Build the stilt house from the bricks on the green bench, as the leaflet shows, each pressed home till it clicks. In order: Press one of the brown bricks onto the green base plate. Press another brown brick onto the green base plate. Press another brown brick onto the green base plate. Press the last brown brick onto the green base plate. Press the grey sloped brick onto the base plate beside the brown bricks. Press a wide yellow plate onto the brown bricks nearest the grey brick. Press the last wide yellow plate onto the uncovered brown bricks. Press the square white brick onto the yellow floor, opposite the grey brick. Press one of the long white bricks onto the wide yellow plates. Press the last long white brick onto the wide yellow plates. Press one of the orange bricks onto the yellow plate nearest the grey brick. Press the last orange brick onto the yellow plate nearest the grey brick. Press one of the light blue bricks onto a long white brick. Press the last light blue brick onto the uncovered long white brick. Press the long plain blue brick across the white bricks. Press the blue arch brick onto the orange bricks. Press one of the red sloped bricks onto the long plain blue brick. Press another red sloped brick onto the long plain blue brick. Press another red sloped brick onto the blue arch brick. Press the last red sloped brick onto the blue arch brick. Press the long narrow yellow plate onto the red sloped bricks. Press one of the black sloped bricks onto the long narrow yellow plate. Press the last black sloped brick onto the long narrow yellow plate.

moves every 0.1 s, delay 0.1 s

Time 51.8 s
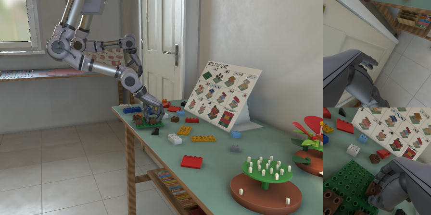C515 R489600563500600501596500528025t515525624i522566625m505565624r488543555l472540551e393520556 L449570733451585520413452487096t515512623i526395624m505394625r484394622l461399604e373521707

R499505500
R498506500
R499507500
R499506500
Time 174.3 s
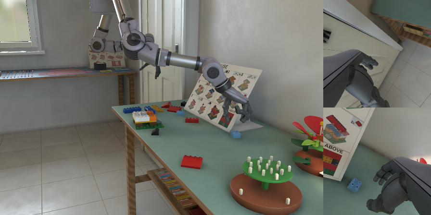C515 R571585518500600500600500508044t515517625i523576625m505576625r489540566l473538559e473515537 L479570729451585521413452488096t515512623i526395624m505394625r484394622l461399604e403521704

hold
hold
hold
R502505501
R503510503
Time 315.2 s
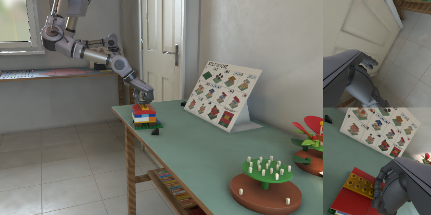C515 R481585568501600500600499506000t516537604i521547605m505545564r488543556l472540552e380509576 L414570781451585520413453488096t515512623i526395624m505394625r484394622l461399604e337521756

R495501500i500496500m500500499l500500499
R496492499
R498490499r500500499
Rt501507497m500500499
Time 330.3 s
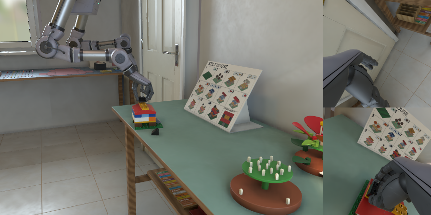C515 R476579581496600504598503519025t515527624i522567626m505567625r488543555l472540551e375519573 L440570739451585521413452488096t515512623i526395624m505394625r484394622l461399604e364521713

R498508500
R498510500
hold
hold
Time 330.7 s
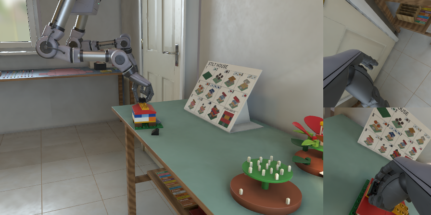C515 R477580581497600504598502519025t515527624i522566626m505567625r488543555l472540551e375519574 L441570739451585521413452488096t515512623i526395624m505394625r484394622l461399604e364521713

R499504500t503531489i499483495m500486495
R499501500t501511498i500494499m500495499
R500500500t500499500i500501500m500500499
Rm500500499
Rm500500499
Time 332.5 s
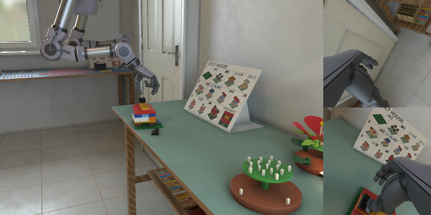C515 R483572583500600501598500519044t515518624i523576625m505577626r489540566l473537560e380522577 L441570739451585521413452488096t515512623i526395624m505394625r484394622l461399604e364521713

R501508500
R500507501
R499509501
R498511501t500499500
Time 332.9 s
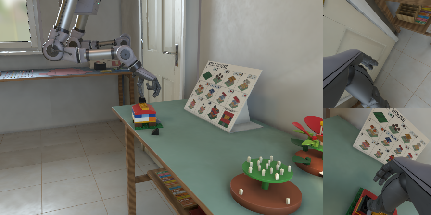C515 R484575583500600500598500519043t515519624i523576625m505577626r489540566l473537560e380523579 L441570739451585521413452488096t515512623i526395624m505394625r484394622l461399604e364521713

R496513501
R495516501
R495517501t501499501
R495517501
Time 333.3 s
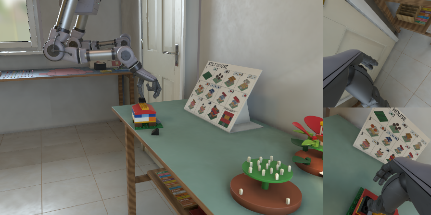C515 R484576583500600500598501519044t515517623i523576625m505577626r489540566l473537560e380523580 L441570739451585520413453488096t515512623i526395624m505394625r484394622l461399604e364521713

hold
R495514501t500500502
R496508501
R497501500
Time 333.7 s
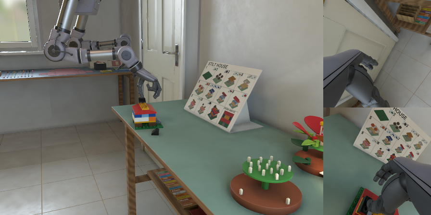C515 R484576583498600500598502519044t515518624i523576625m505577626r489540566l473537560e381523579 L441570739451585520413452488096t515512623i526395624m505394625r484394622l461399604e364521713

R498493500
R499490500t501498501
R500492500
Rt500500499
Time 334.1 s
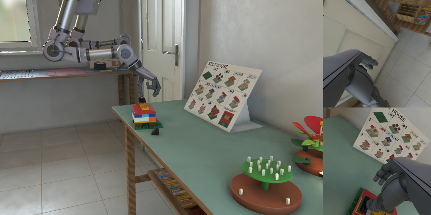C515 R484573583499600500598501519045t515517625i523576625m505577626r489540566l473537560e380523578 L440570739451585521413452488096t515512623i526395624m505394625r484394622l461399604e364521713

hold
hold
R501494499500498500500
R502487497500496500500
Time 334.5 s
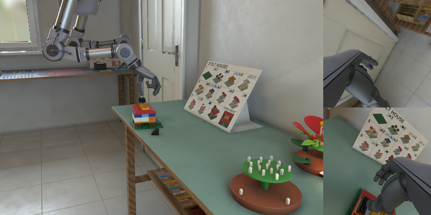C515 R484572583500600500598500520044t515517624i523576625m505577626r489540566l473537560e380523578 L440570739451585521413452488096t515512623i526395624m505394625r484394622l461399604e364521713

R504487491500494500500
R505493485500493500500
R507500480500489500500
R509505477500486500500
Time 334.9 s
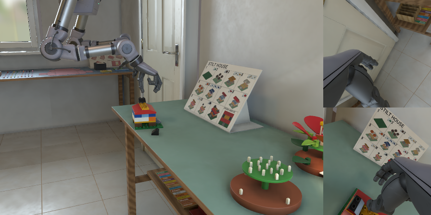C515 R486568577500600500595500531045t515517624i523576625m505577626r489540566l473537560e383520562 L440570739451585521413452488096t515512623i526395624m505394625r484394622l461399604e364521714

R510508476500484500500
R510509476500483500500
R509510477500482500500
R509510477500481500500
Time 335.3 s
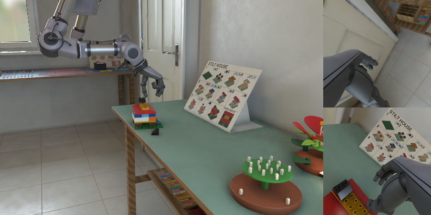C515 R490572567500600499584500554045t515517624i523576625m505577626r489540566l473537560e391511541 L440570739451585520413452488096t515512623i526395624m505394625r484394622l461399604e364521714

R508511479501481500500
R508511480501482500500
R508510481500482500500
R508510481500482500500
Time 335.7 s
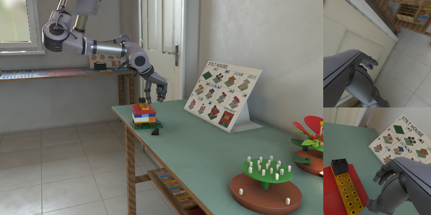C515 R493577558500600500566500575045t515517624i523576625m505577626r489540566l473537560e401506531 L440570739451585521413452488096t515512623i526395624m505394625r484394622l461399604e364521713

R508510480500482500500
R508510479500482500500
R509511479500481500500
R509511480500481500500
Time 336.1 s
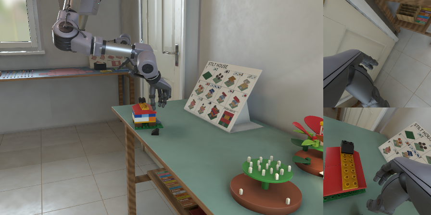C515 R496581549500600500544500590045t515517624i523576625m505577626r489540566l473537560e412506530 L440570739451585521413452488096t515512623i526395624m505394625r484394622l461399604e364521713

R509512478500481500500
R509513476500482500500
R510513476499484500500
R510512477499485500500
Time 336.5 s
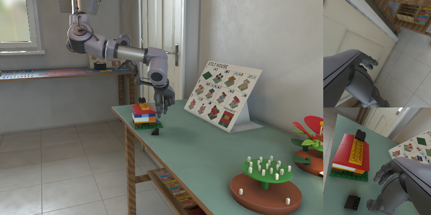C515 R500587539500600500520500598045t515517624i523576625m505577626r489540566l473537560e427509535 L440570739451585521413452488096t515512623i526395624m505394625r484394622l461399604e364521713

R508510480499488500500
R506508484500492500500
R503505491
R501502497499499501500
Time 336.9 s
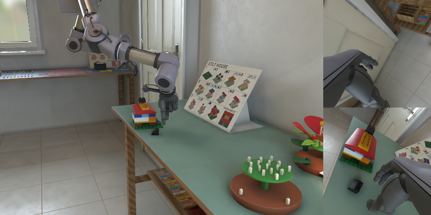C515 R502590533501600501507499600045t515517624i523576625m505577626r489540566l473537560e439508539 L441570739451585521413452488096t515512623i526395624m505394625r484394622l461399604e364521713

hold
hold
R495505502499500498500
R488509505498500495500
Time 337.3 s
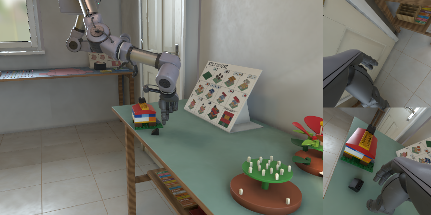C515 R502591533501600500507500600045t515517624i523576625m505577626r489540566l473537560e438509539 L441570739451585521413452488096t515512623i526395624m505394625r484394622l461399604e364521713

R480514508498501493500
R479516510497501491500
R483518508498501492500
R490519505499500495500
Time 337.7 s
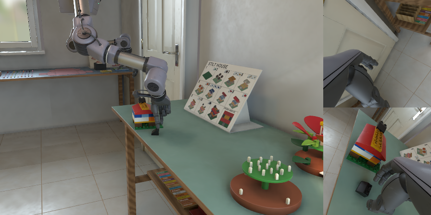C515 R494597536512599495508504600045t515517624i523576625m505577626r489540566l473537560e423511537 L440570739451585521413452488096t515512623i526395624m505394625r484394622l461399604e364521713

R496518502
R500516501500500499500
R500510500
R500503500
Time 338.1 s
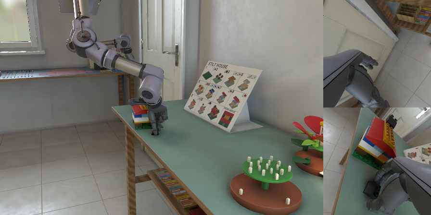C515 R494604537514599495508504600044t515517624i523576625m505577626r489540566l473537560e425513540 L440570739451585521413452488096t515512623i526395624m505394625r484394622l461399604e364521713

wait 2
Rt500502500i500498500m500497499
R500500501t500505500i500495500m500494499
hold
Rt500504500i500495500m500496500
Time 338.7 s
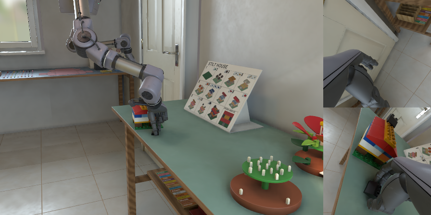C515 R494604537514599495508504600036t515521624i523573625m505572625r489540566l473537560e425513540 L440570739451585521413452488096t515512623i526395624m505394625r484394622l461399604e364521713

Rt500504500i500495500m500496500
Ri500495500m500496500
Rt500504500i500495500m500496500
Rt500499500i500497500m500496500
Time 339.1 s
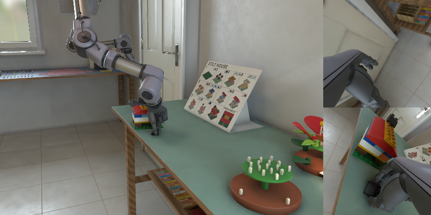C515 R494604537514599495508504600029t515523625i522567626m505567625r489540566l473537560e425513540 L440570739451585521413452488096t515512623i526395624m505394625r484394622l461399604e364521713

Rt501513497i499494498m500495498r500500499l500500499
Rt502529491i499487496m500489495r500500497l500500497
R500498500t504540484i499482494m500484493
R500492500i499482494m500484493r500500497l500500497
R500485500500501500500i498480493m500482492r500500497l500500498
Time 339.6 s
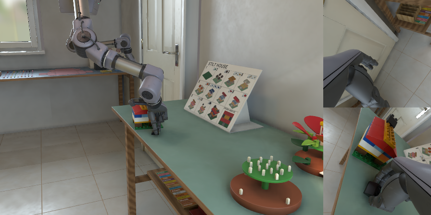C515 R494602537514599495508504600025t514526624i522566625m505567625r489540563l473537556e424513539 L441570739451585521413452488096t515512623i526395624m505394625r484394622l461399604e364521713

R500480500500505500500l500500498
R499478500500509500500r500500497l500500498
R498478501500513500500
R498479503500516500500r500501497l500501498
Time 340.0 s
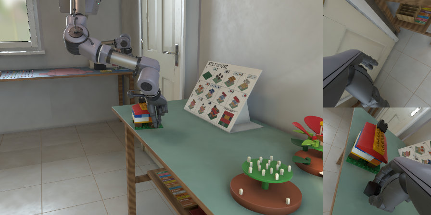C515 R493593537513599493520504598025t514526624i522566625m505567625r489541559l473537554e415508532 L440570739451585520413452488096t515512623i526395624m505394625r484394622l461399604e364521713

R498481505500517500500
R498483505501517500500
R497485505501517500500t506537484r500501498l500501499
R496486505500517500500
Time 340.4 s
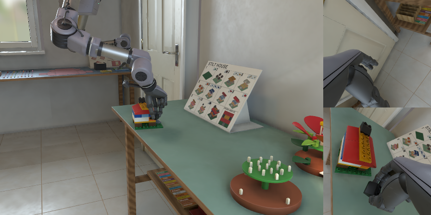C515 R492586539510599490544504590025t514526624i522566625m505567625r488542557l473539552e407501526 L440570739451585520413452488096t515512623i526395624m505394625r484394622l461399604e364521714

R496486507500517499500
R496488507500517499500i498479493r500501499l500501499
R495488508501518500500
R495489508501518500500
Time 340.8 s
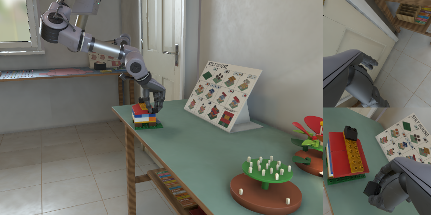C515 R491580542508599488565504576025t515526624i522567625m505567625r488543555l472540551e399497523 L440570739451585520413452488096t515512623i526395624m505394625r484394622l461399604e364521713

R494489510500518500500
R493489511500518500500
R493488511500519499500
R493489511500519499500
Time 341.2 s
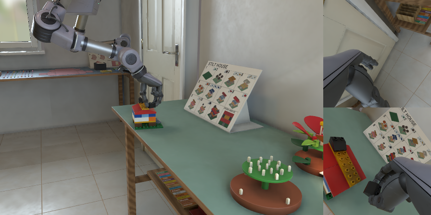C515 R488575546505599487583503556025t515526624i522567625m505567625r488543555l472540551e391498526 L440570739451585521413452488096t515512623i526395624m505394625r484394622l461399604e364521713

R492489513500519500500
R492489514501518500500
R492489513500516500500
R492491512500514500500
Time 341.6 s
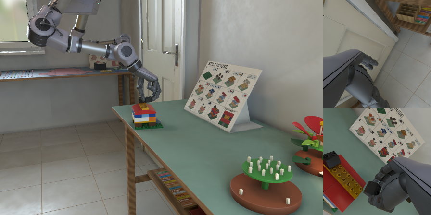C515 R484570552502599486595503532025t515526624i522567625m505567625r488543555l472540551e384503533 L440570739451585521413452488096t515512623i526395624m505394625r484394622l461399604e364521713

R493494511500510500500
R495498508500507500500
R497507504500504500500
R499513502
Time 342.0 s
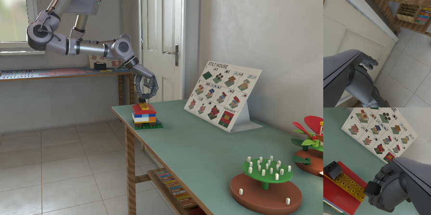C515 R482570556500599486598503521025t515526624i522567625m505567625r488543555l472540551e380507541 L440570739451585521413452488096t515512623i526395624m505394625r484394622l461399604e364521713

R500511501
hold
R500500499
hold
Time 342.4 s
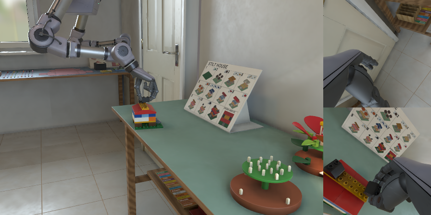C515 R482572556500599486598503521025t515526624i522567625m505567625r488543555l472540551e380509544 L441570739451585521413452488096t515512623i526395624m505394625r484394622l461399604e364521713

R499501500
R498506501
R497512501500499500500
R498512501
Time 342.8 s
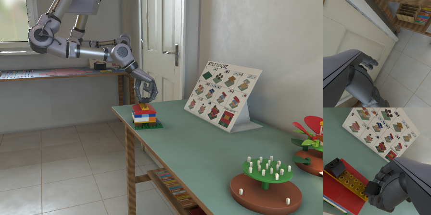C515 R481575556500599486598503522025t515526624i522567625m505567625r488543555l472540551e379510546 L440570739451585521413452488096t515512623i526395624m505394625r484394622l461399604e364521713

R499510500
R500507500
R501504500
R501503499
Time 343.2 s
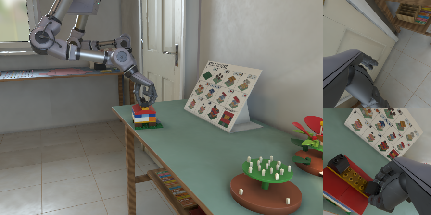C515 R481578556500599486598503522025t515526624i522567625m505567625r488543555l472540551e379512548 L440570739451585521413452488096t515512623i526395624m505394625r484394622l461399604e364521713

R501503499
R500505500
R499507500
R498509501
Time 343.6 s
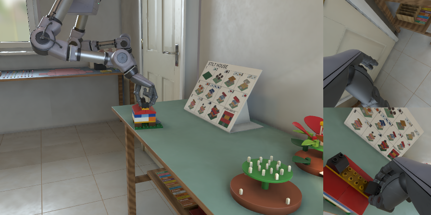C515 R482579556501599486598502522025t515526624i522566625m505566625r488543555l472540551e379512549 L440570739451585521413452488096t515512623i526395624m505394625r484394622l461399604e364521713

R498509501
R498508500
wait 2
R499504500t502520494i499490497m500491497
R499500500t500501500i500500501m500499500
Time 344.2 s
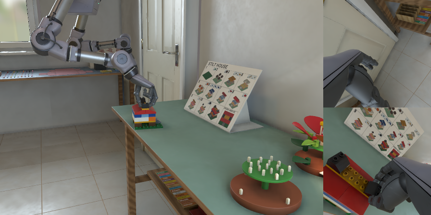C515 R482580556501599486598502522025t515526624i522566625m505566624r488543555l472540551e379512549 L441570739451585520413452488096t515512623i526395624m505394625r484394622l461399604e364521713

R500500500500500500500t500499500i500501500m500501500
hold
Rt500500499i500500499m500501499
Ri500501500m500501500
